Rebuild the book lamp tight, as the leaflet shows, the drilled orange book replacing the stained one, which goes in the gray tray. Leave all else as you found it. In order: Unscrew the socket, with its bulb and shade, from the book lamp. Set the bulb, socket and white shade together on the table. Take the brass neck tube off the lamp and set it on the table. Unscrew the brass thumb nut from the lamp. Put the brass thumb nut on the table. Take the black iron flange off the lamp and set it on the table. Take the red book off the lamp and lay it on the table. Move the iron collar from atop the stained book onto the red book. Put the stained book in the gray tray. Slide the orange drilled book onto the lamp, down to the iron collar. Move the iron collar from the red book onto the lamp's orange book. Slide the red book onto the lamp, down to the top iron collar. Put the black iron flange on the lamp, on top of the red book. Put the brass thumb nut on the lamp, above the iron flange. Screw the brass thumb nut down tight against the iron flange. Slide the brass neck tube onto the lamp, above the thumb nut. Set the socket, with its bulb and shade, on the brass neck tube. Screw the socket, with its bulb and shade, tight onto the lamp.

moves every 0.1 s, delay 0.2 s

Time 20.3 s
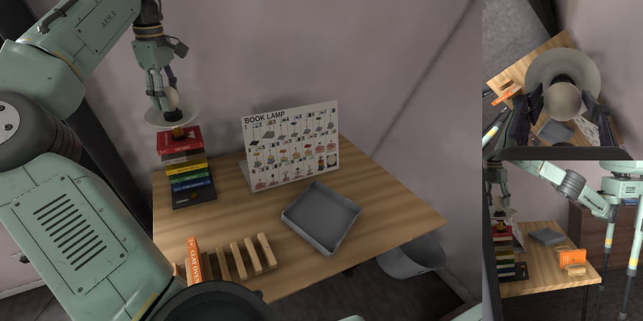C544 R443563375500600500530500595068e427539294 E480544

R501500500500558500500
R500500500500558500500e500504503
R500500500500559500500e500502501
R500500500500557500500e501499500
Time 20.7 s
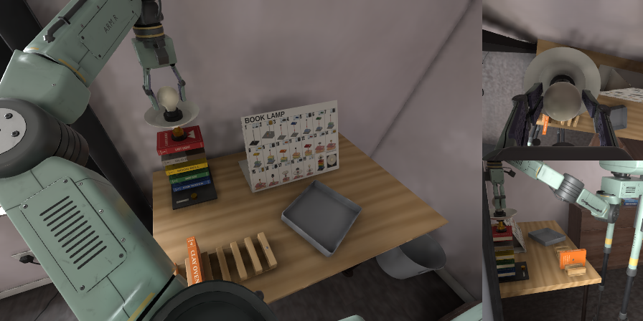C544 R443563375500600500595500531068e426543296 E480544

R500500500500558500500e501499500
R500500500500557501500e500500500
R500500500500558500500e500500500
R500500500500558500500e500500500
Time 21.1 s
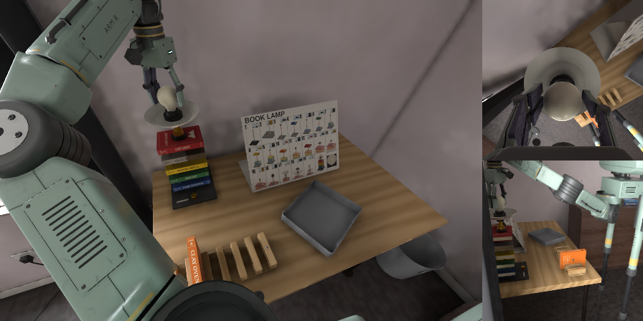C544 R443563375500600500592499461068e427542296 E480544

R500500500500558500500e500500499
R500500500500558500500e500500499
R500500500500557500500e500500499
R499500500500558500500e499501499
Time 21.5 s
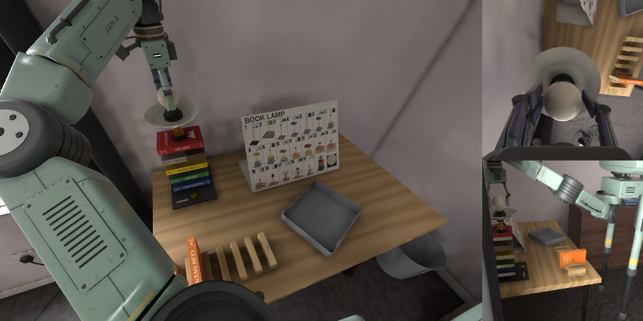C544 R443563375500600500533500406068e427542296 E480544

R500500500501559500500e498501498
R500500500500558500500e499501499
R500500500500557500495e500501500
R500500500500557500500e500500500
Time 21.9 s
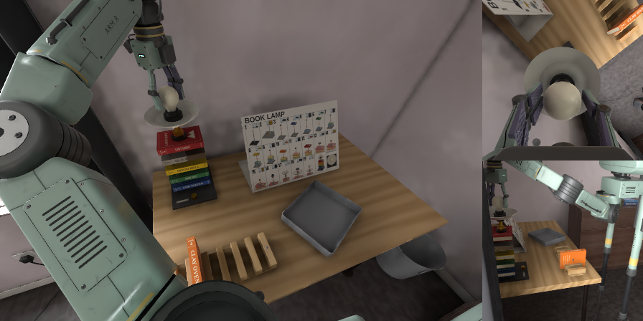C544 R443563375500600500443500418068e426542296 E480544

R500500500500553500482e500500500
R499500500500533500500
R500500500500508500500
R500500500500477500500
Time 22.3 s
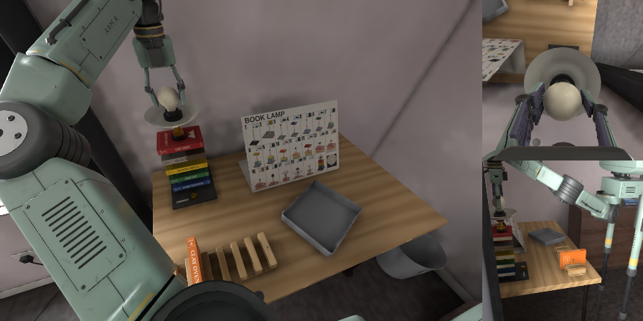C544 R443563375500600500404500473060e427542296 E480544

R500500500500455500500e501493496
R500500500500445500500
R499500500500442500500e502490494
R499500500500442500500
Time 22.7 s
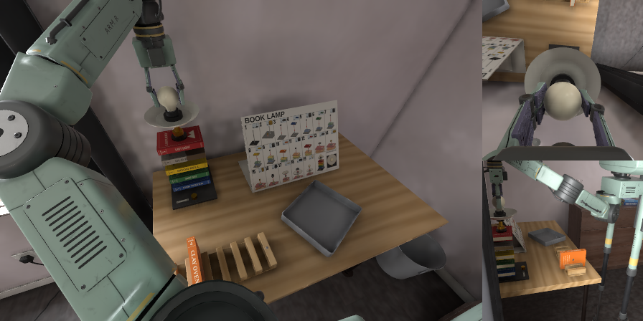C544 R443563375500600500412500453055e427542296 E480544

R499500500500442500500e503490494
R500500500500441500500
R500500500500442501500e503490495
R500500500500443501500
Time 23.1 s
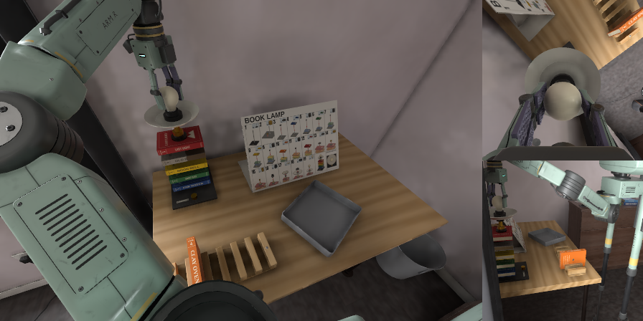C544 R443563375500600500485500401055e428537293 E480544

R500500499500443500500e504489495
R500500499500443500500e502496498
R500500499500443500500
R500500500500441500500
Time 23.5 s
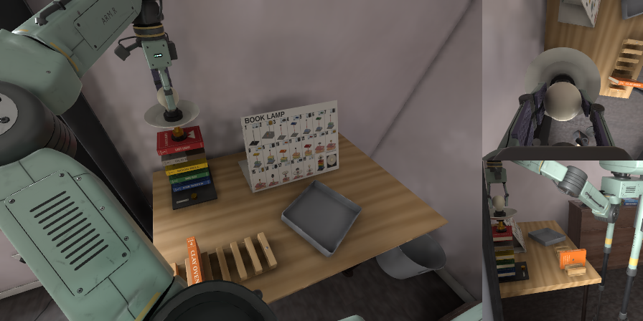C544 R443563375500600500555500416055e429534292 E480544

R500500500500441500500e500500501
R500500500500442500500
R500500500500442500500
R500500500500442500500e500500500
